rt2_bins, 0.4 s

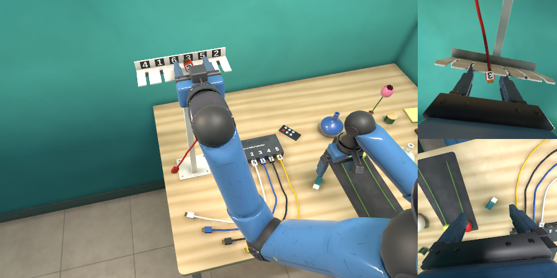R 462 1 881, 0 0 -100, 0 100 0, 94. L 589 424 1285, 98 0 -18, 0 100 0, 57. Base. Camera 24 498 1739, 60 -11 -79, -22 -98 -3

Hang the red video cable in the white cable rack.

0 128 128 128 128 128 128 0 79 128 138 128 128 128 33 128 128 128
